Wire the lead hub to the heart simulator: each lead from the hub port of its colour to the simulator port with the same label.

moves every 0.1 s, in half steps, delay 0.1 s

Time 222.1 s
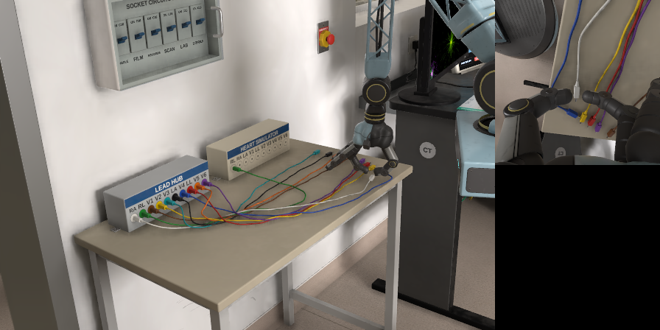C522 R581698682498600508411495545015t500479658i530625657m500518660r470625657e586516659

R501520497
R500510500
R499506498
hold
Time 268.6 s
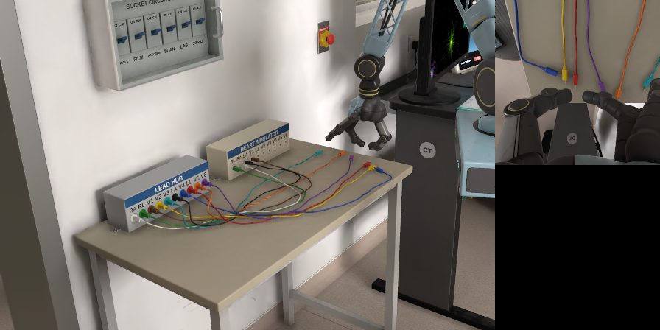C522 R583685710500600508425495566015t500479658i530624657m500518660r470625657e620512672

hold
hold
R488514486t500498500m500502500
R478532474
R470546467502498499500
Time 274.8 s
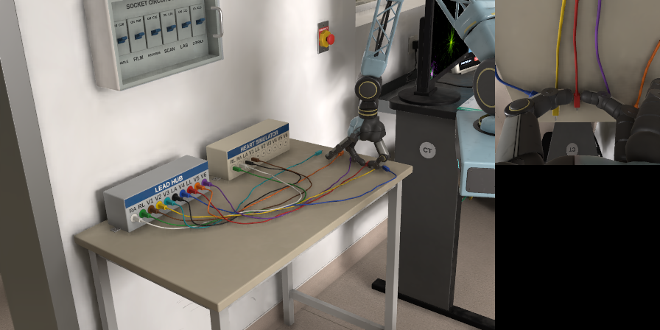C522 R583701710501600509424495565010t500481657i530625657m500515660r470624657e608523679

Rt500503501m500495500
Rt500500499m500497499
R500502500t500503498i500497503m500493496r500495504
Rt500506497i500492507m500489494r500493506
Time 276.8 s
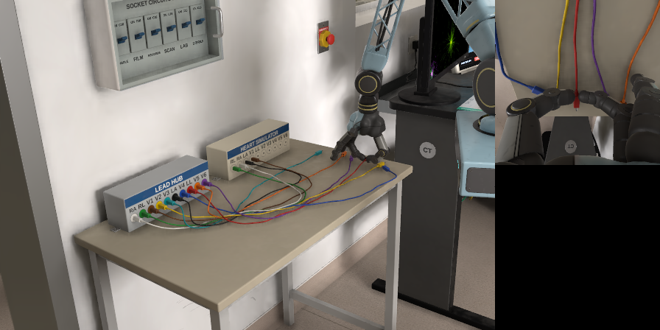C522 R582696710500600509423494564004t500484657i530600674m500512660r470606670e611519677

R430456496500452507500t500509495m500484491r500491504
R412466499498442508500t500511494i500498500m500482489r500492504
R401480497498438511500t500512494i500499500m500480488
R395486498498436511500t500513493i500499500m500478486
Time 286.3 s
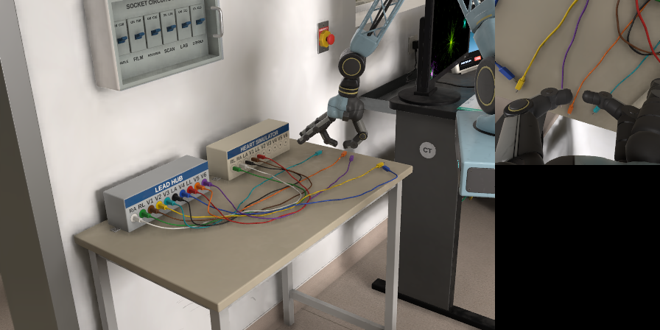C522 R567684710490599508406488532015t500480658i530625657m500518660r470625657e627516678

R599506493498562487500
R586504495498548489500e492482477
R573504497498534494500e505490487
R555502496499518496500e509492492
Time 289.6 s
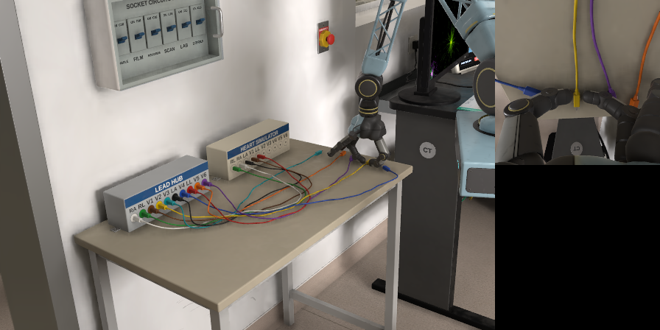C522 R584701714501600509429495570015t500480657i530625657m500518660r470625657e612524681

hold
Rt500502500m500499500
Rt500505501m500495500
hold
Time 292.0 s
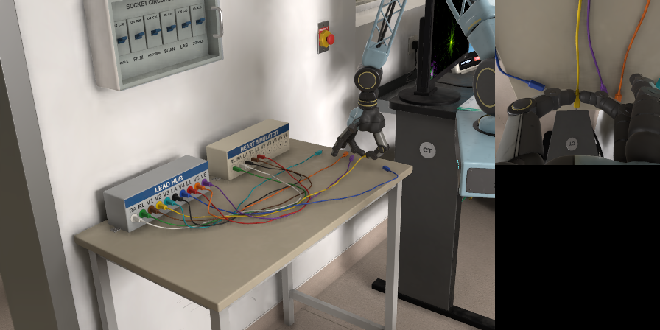C522 R582694713499600509424494565004t500485657i530600674m500513659r470605671e616519678

R416464501498440508500
R406478500499436510500e550526534
R405486502499434510500e545540545
R405494502499434510500e540554552
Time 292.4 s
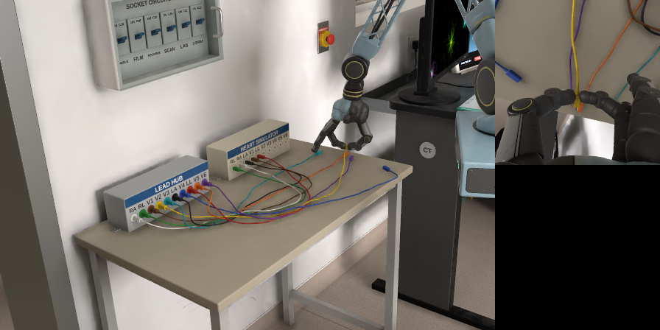C522 R565687713491599506405489528004t500485657i530596676m500513659r470599675e626519681

R404500504501434512500e532564558
R402504505499436513500
R404506507499436513500
R402510508498434511500
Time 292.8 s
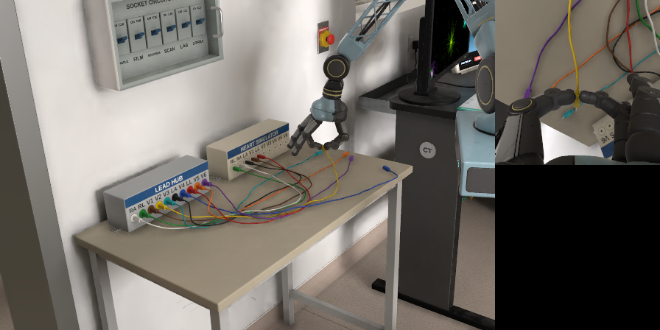C522 R545687714482598499403482483004t500485657i530596676m500513659r470599675e633532692

R403512510499434510500
R405514513501436512500
R407518517501436512500e486616551
R414520522501442512500
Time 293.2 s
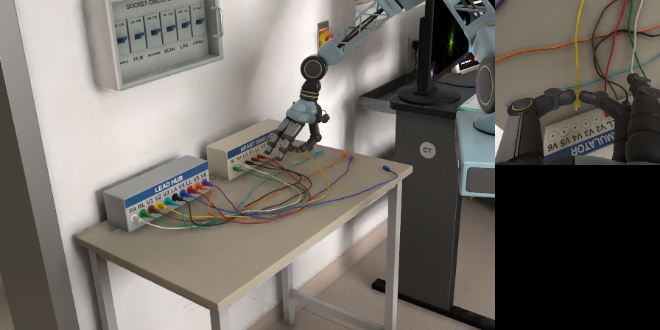C522 R526689716478597489422476442004t500485657i530596676m500513659r470599675e633551704

R426522526501452509500
R442518522502468506500
R459516518
R475510517501496502500
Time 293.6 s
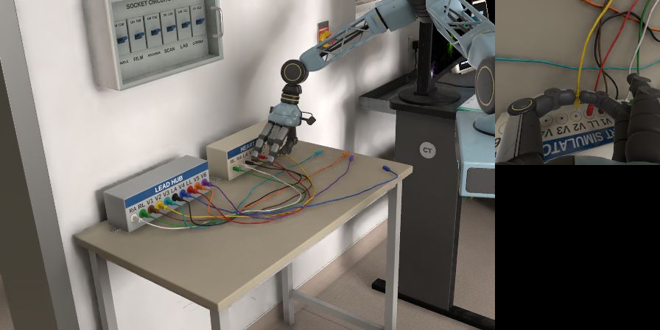C522 R512693720478596482444473422004t500485657i530596676m500513659r470599675e627571710

R486504512
R493502504
R497500502
hold
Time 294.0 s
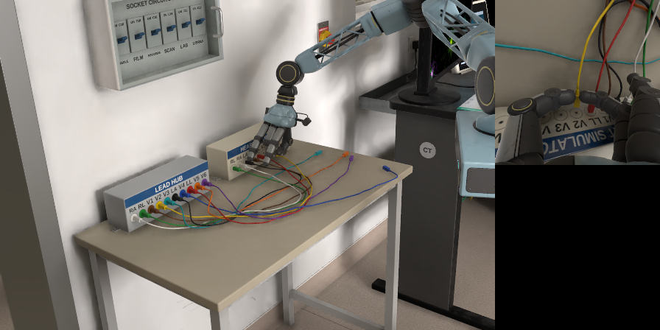C522 R509694722478596482444473421004t500485657i530596676m500513659r470599675e624574711

hold
hold
R498500501
R497500502
R493500504498500501500
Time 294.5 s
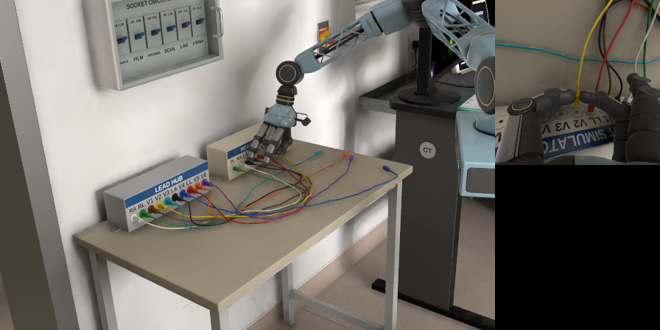C522 R509694723478596483444473422004t500485657i530596676m500513659r470599675e624574711

R492500506
R491500508
R490500507
R490500507
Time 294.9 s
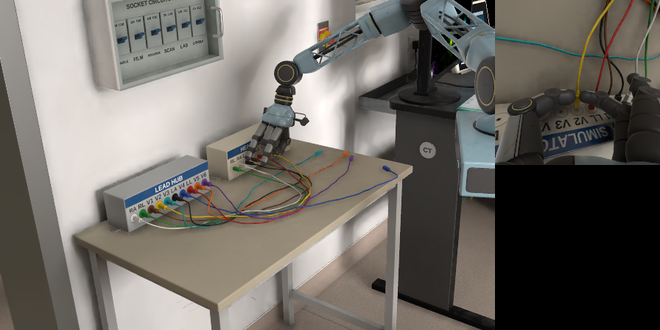C522 R507695724477596482445472422004t500485657i530596676m500513659r470599675e623575711

R490500509
R490498509
R490498507
hold
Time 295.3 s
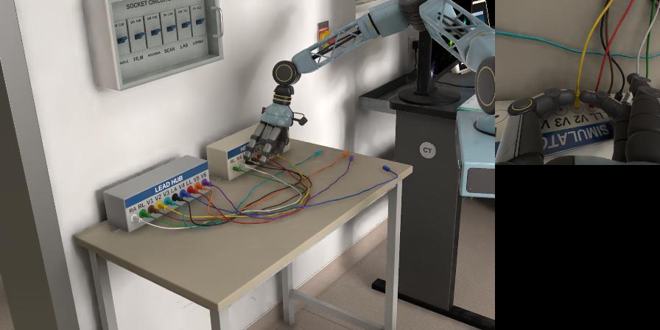C522 R506694725477596482445472421004t500485657i530596676m500513659r470598675e621576711

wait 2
R493500507499502498500t500507496m500487493
R494500506t500501500m500498500
R497500502t500499500m500500501
R500500500m500501500
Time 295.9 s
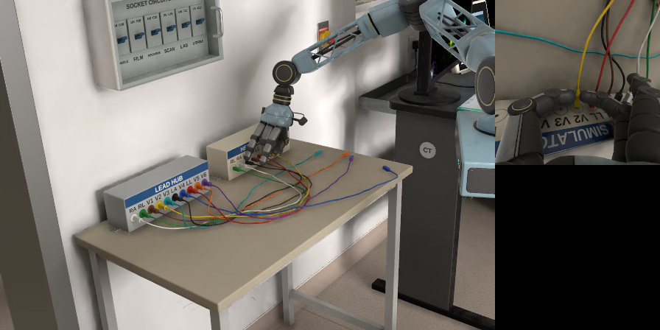C522 R506695725477596482446472421005t500485657i530596676m500513660r470598675e621576711

R502500499t500499500
R502500496t500499500m500500499
R504500488t500496500m500503499e506500501
R505502482500500500500t500498499m500500499
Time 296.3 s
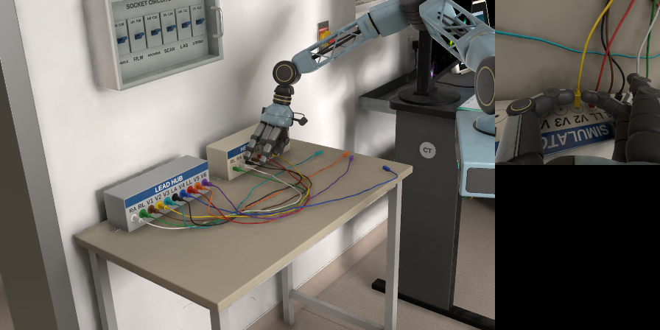C522 R506695725477596482445472421009t500483657i530596676m500515660r470598675e622576711

R508502483502496503500
R508500490504494507500t500502501i500528481r500526481
R507500496504494507500t500505501m500496500
Ri500524483
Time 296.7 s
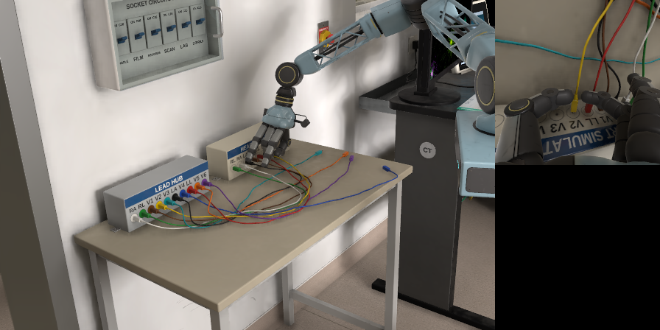C522 R507695722476595483447472420011t500481657i530601674m500516659r470602673e624575711

Rt500504501m500496501r500509493
R497498499t500504500m500496500
R497494502t500499500m500496500
R493494504m500495500
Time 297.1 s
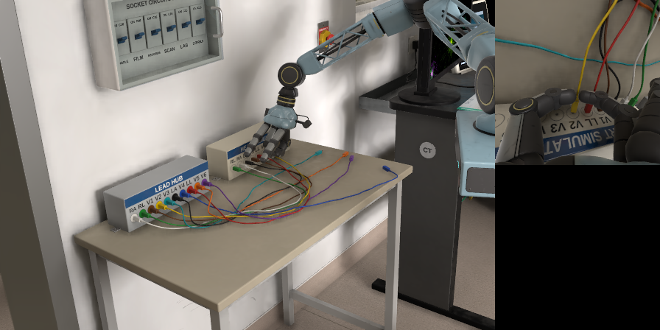C522 R508695722474595483449472419002t500486658i530624657m500512660r470625656e625574711

R490496509t500499500m500499500
R485498513t500504498i500498502m500496497r500497502
R480498516t500508496i500493506m500492494r500494505
R478498517t500510495m500488493r500493506
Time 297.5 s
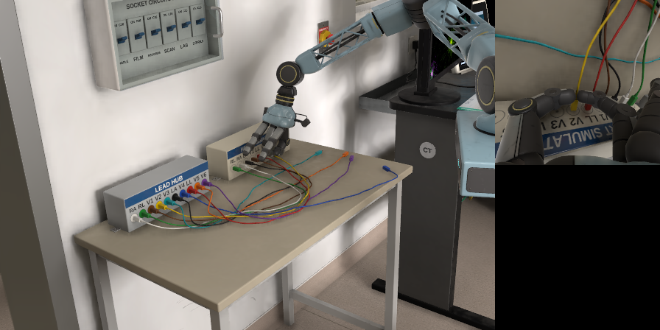C522 R506694723475595483449472419001t500485658i530624657m500509660r470624657e624575711

R476494518t500507497i500492506m500490495r500492506
R478494517t500504498i500492506m500494497r500492506
R485494510i500492506m500496498r500492506
R492496503t500503498
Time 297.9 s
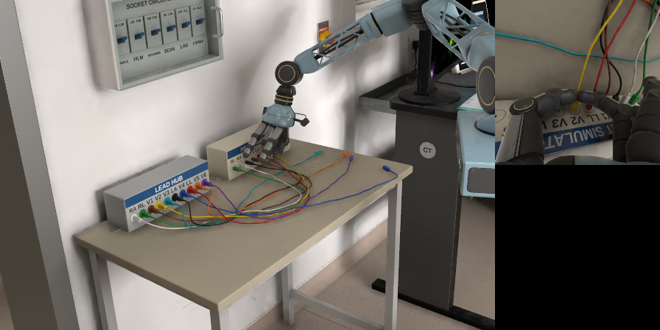C522 R507694723475595483448472419000t500487658i530614665m500509659r470614665e623575711

R496498501i500498501r500498501
R497498499
R497500499i500502498r500502498
Ri500503498
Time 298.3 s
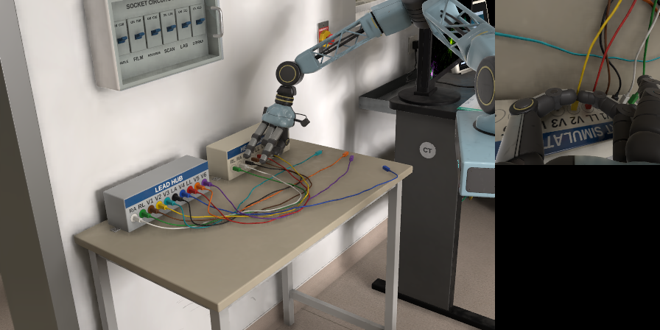C522 R506694723475595484448472419000t500486658i530610668m500509659r470610668e624574711

R497500499r500502499
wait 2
R499498498t500502499i500501499m500497499r500501499
R501496497t500499500i500505496m500502500r500506496
R503490498t500495500i500510492m500507501r500510492
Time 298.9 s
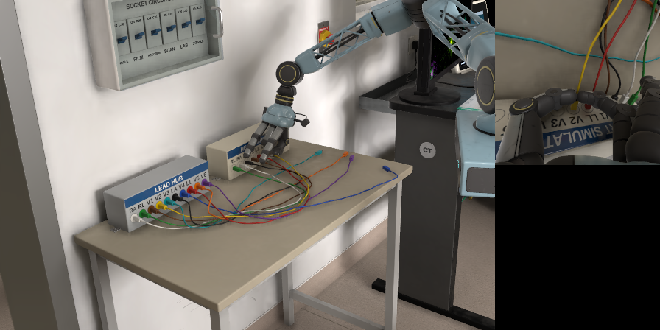C522 R506694723474595483449472419000t500486658i530613666m500509659r470613666e624574711

R509484496t500493500i500510492m500509501r500510492
R519474492t500494500e521482498
R530470484499504498500i500504497e531472496
R542470479501518497500t500499500m500502500r500505496
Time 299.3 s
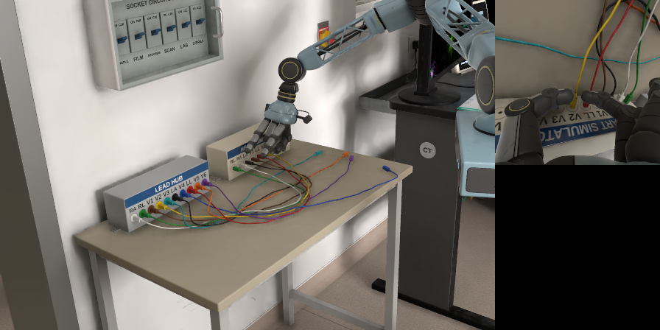C522 R510689721474595484448472419014t500480658i530624657m500517660r470622660e628570710

R551474475499536496500
R558480475497552492500r500502498
R558484478496560491500
R557488484496564491500e497408456
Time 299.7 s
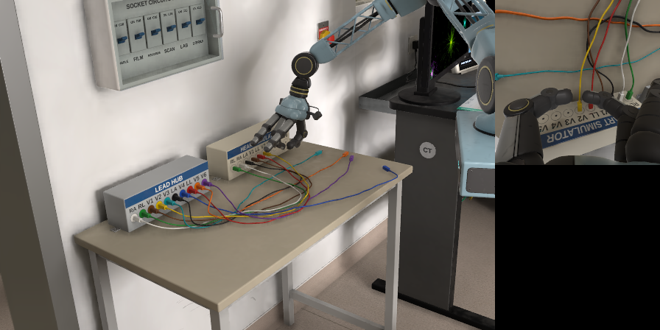C522 R519686717474596490428474436015t500480658i530625657m500518660r470625657e632558707

R558490485496566491500e488412453
R558492490496566491500e481418450
R557494495498564489500e473422449
R555496504498564489500
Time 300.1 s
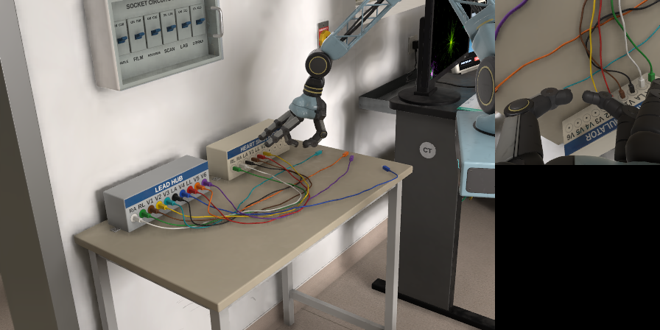C522 R531684715478597499405478476015t500480658i530625657m500518660r470625657e630539697

R555498514498564489500
R551500526496566491500
R543502536498566489500
R533502545498566489500
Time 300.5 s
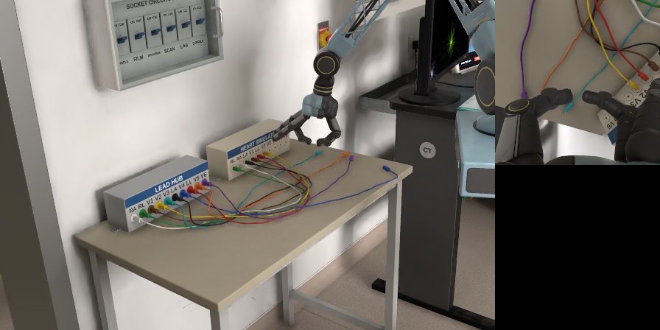C522 R543684720486599507405485527015t500480658i530625657m500518660r470625657e621527687

R523504552498564489500e462498490
R514504556499564491500e463510499
R509504559499564491500e460516501
R506506559499560491500
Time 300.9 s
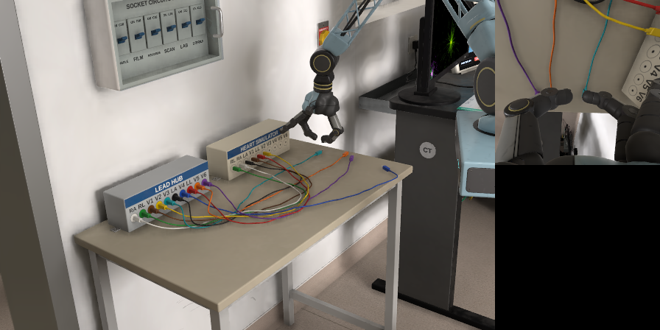C522 R547684731496600509426491566015t500480658i530625657m500518660r470625657e614528686

R506506556499552491500
R508504548499534496500i500502498
R507502536501518497500i500509493
R507500522i500515488
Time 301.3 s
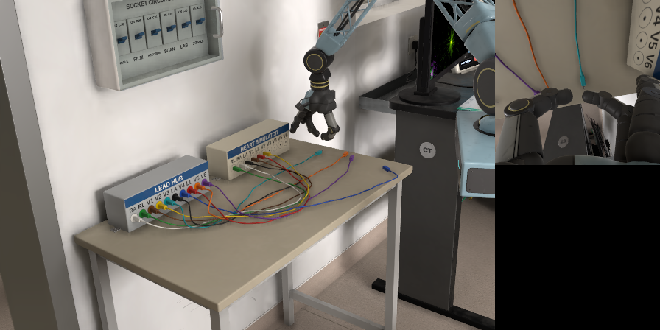C522 R549685739502600509444494582015t500480658i530614666m500518660r470625657e610530686

R503502505i500508493
Ri500503497
Ri500504496
hold
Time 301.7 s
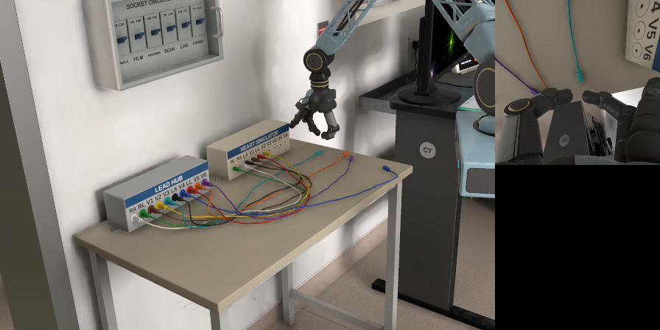C522 R550685741503600509445494583015t500480658i530622659m500518660r470625657e610531687

Ri500504496
Ri500503497
R497510499501502502500
R489528498504504502500
R485546496506506506500
R485550496508506504500i500503497
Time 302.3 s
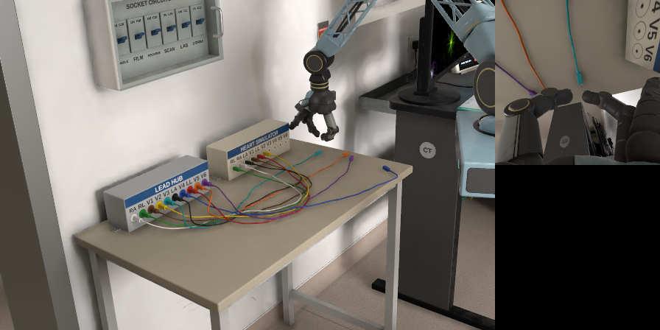C522 R549688741502600510446493584015t500480658i530621660m500518660r470625657e608532687

R491544497508504504500
R494538499504502502500
R499532498i500503497
R500522500i500501499
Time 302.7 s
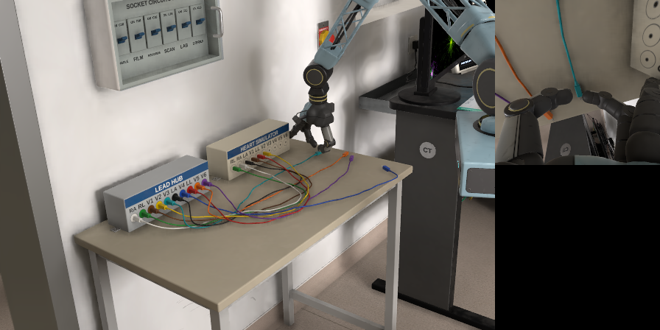C522 R547697740500599514449488585015t500480658i530620661m500518660r470625657e602536687

R502514496i500503497
R507506493i500503497e505502504
R514502486i500503497
R521498481i500503497
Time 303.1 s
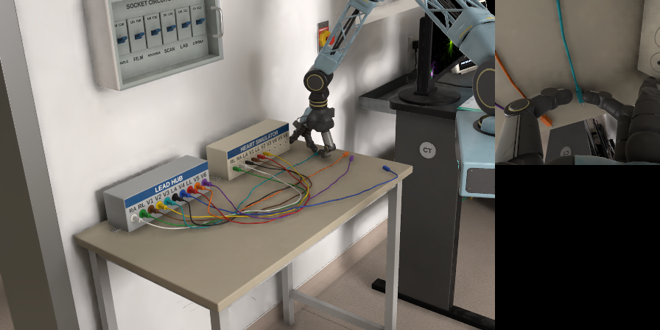C522 R547700740500599514449488585015t500480658i530618663m500518660r470625657e601538688

R522498475499494498500
R524500474495484496500
R522500478492476496500
R519500482491476494500i500506495
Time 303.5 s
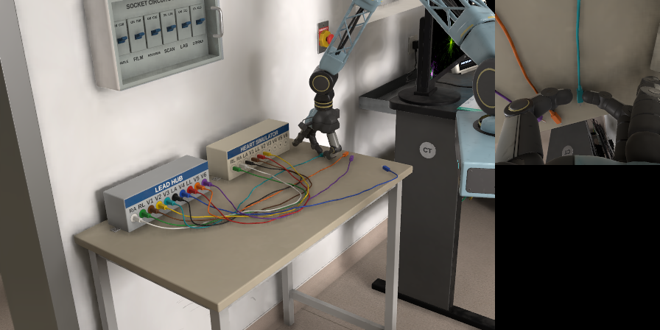C522 R551700735500599513445489583015t500480658i530616665m500518660r470625657e603536688

R511502488494482494500
R502508499
R495510503i500505496
Ri500505496
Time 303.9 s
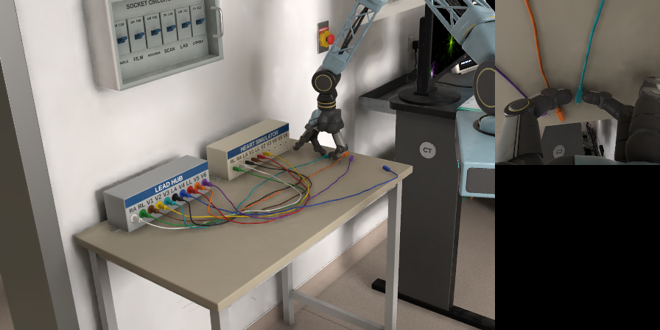C522 R554701733502600509435495576015t500480658i530618663m500518660r470625657e607537690

R498502501i500505496
Ri500504496
Rt500503500m500497500
Rt500505500m500495500
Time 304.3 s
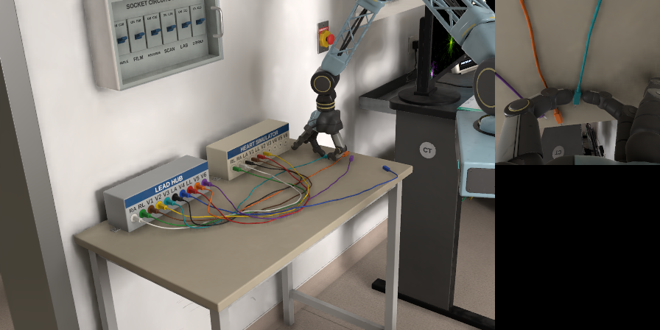C522 R553702733502600509435495576015t500480658i530623659m500518660r470625657e606538690

hold
Rt500504500m500495500
Rt500500499m500498499
Rt500502498i500496504m500494497r500496504
